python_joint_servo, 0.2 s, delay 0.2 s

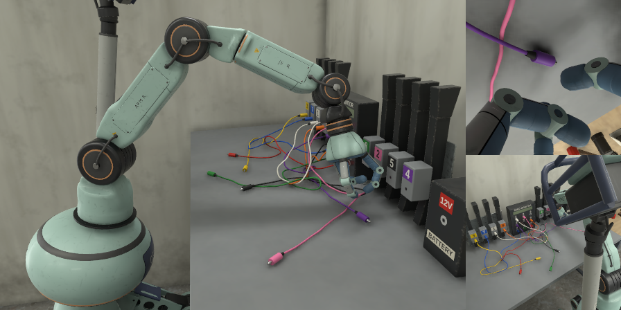R joints 14 24 83 -20 50 64, 559 -212 56, 15 -35 -92, 38 -84 38, 35, tips 0 28 102, 21 12 132, -21 12 133. Torso joints 140. Base. Camera 202 -946 447, 9 94 -33, 99 -12 -6
arm.servo_j([0.236, 0.422, 1.444, -0.351, 0.867, 1.117])
arm.gripper.move(0.035)
arm.move_thumb(0.000, 0.028, 0.102)
arm.move_index(0.021, 0.012, 0.132)
arm.move_middle(-0.021, 0.012, 0.133)
torso.move(0.140)
base.move(0.000, 0.000, 0.000)

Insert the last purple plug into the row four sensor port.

arm.servo_j([0.201, 0.469, 1.520, -0.509, 0.761, 1.331])
arm.move_index(0.022, 0.012, 0.132)
arm.move_middle(-0.021, 0.013, 0.132)
